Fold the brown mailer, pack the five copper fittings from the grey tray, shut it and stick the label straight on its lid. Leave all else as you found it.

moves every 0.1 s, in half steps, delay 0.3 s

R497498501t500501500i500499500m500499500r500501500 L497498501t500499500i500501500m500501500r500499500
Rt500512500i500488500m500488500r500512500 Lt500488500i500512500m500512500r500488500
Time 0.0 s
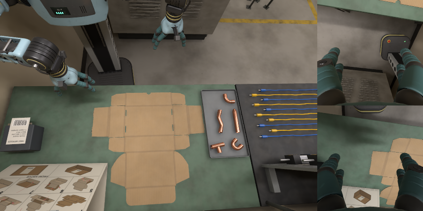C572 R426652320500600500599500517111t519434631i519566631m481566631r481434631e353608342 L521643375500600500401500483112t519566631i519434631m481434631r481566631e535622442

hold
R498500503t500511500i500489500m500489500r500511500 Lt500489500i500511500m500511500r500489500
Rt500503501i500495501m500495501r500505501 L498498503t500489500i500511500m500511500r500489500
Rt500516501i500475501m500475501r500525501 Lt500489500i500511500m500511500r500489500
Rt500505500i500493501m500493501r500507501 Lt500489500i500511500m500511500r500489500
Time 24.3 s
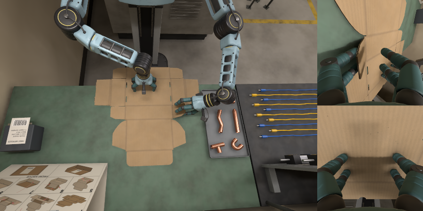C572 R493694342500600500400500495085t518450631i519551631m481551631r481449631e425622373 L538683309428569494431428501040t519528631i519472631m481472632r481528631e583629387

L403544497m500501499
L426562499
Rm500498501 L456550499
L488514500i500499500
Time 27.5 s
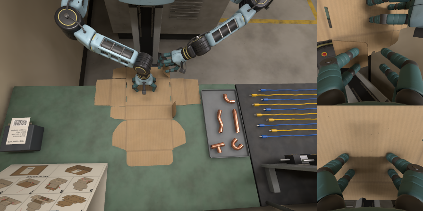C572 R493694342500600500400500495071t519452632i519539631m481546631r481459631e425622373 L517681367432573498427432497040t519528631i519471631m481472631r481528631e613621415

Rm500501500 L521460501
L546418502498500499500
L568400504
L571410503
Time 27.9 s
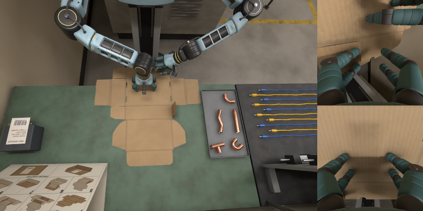C572 R493694342500600500400500495071t519451632i519539631m481548631r481458631e425622373 L511686367432573498427432497039t519528631i519473631m481472631r481528631e608627409

L547444503
L521476501
hold
hold
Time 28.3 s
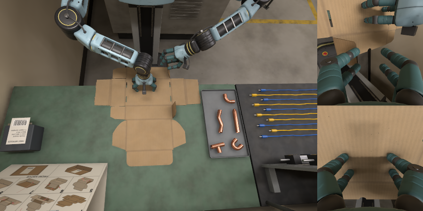C572 R494694342500600500400500495072t519451632i519539631m481548631r481457631e425622373 L522670367432573496427432497039t519528631i519473631m481472631r481528631e615619418

hold
hold
hold
hold
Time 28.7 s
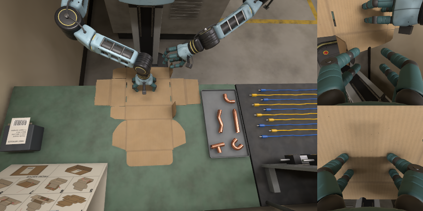C572 R494694342500600500400500495072t519451632i519540631m481548631r481456631e425622373 L524669367432573497427432497039t519528631i519473631m481472631r481528631e616617420

hold
R484480500502502497500t500513500i500493500m500484500r500511500 L502498497502500489500t500508500i500491500m500492500r500509500
R469448493502502492500t500524497i500476496m500467495r500528496 L507496493502500478500t500520500i500479500m500480500r500520500
R446434477501502482500t500535493i500456487m500450486r500547487 L506494490502500466500t500521500i500478500m500478500r500522500e486482461
R426446464501502472500t500538486i500449474m500447473r500552474 L502494489501500461500r500516500e479484450
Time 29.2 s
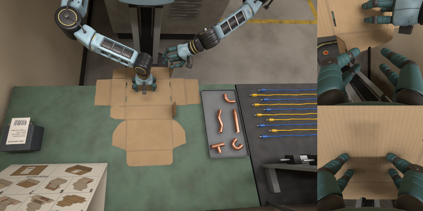C572 R494694342500600500400500495072t519451632i519540631m481548631r481456631e425622373 L524669367432573497427432497039t519528631i519473631m481472631r481528631e616617420

R411460453501500468500t500499501i500507502m500507502r500493502 L485498486501500461500
R406468447501500463500t500486506 L468504483501500463500
R410472448502500466500 L458506481499500467500t500501500m500499500
R440482464500500477500 L468504487499500478500
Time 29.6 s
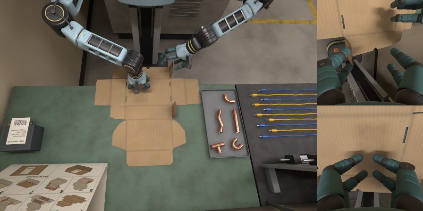C572 R486685338509600501401509496002t519486625i519504622m481505623r481494623e414619375 L525669365446584498416446497079t519548631i519453631m481453631r481547631e614615414

R472492485500500488500
R496498500 L499500502
hold
hold
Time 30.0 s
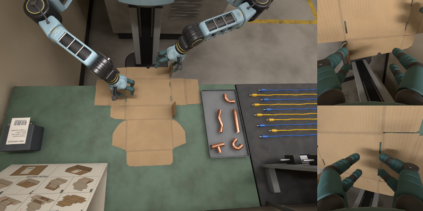C572 R471680329529596501404529496037t519472631i519526630m481526630r481474631e400619381 L520670362464593499407464497084t519550631i519450631m481450631r481550631e606615401

hold
hold
R499498502
hold
